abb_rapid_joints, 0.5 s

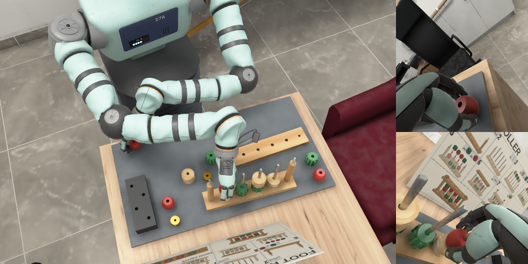R joints 94 18 -63 66 81 -122 134, 643 -1 88, 0 -3 -100, 85 -52 1, 34, tips 12 16 105, 18 61 105, 3 63 106. L joints 77 11 -67 105 69 -85 57, 357 -181 35, 0 -1 -100, -32 95 -1, 32, tips 13 -17 104, 18 -61 105, 3 -63 105. Torso joints 153. Camera 990 -202 1077, -47 18 -86, 43 90 -5
T_ROB_R: MoveAbsJ [93.9,17.7,-63.3,65.6,81.0,-122.4,133.8], vmax, fine, tool0;
T_ROB_R: g_MoveTo 33.9;
T_ROB_R: Set_thumb [12.3,15.8,104.8];
T_ROB_R: Set_index [18.4,61.3,105.4];
T_ROB_R: Set_middle [3.0,63.3,106.1];
T_ROB_L: MoveAbsJ [77.2,10.9,-66.6,105.5,69.3,-85.4,56.8], vmax, fine, tool0;
T_ROB_L: g_MoveTo 31.8;
T_ROB_L: Set_thumb [12.9,-17.4,104.2];
T_ROB_L: Set_index [18.1,-61.2,105.1];
T_ROB_L: Set_middle [3.2,-62.6,105.1];
Set_torso [153.3];

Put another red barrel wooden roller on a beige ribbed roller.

T_ROB_R: MoveAbsJ [93.9,17.8,-63.2,65.8,81.1,-122.5,133.9], vmax, fine, tool0;
T_ROB_R: g_MoveTo 46.6;
T_ROB_R: Set_thumb [12.3,9.7,104.9];
T_ROB_R: Set_index [17.5,68.8,105.4];
T_ROB_R: Set_middle [3.0,69.2,105.1];
T_ROB_L: MoveAbsJ [78.6,13.3,-65.1,107.1,71.8,-87.2,58.2], vmax, fine, tool0;
T_ROB_L: g_MoveTo 16.2;
T_ROB_L: Set_thumb [13.9,-30.7,102.1];
T_ROB_L: Set_index [17.0,-52.2,104.1];
T_ROB_L: Set_middle [3.4,-57.6,104.1];
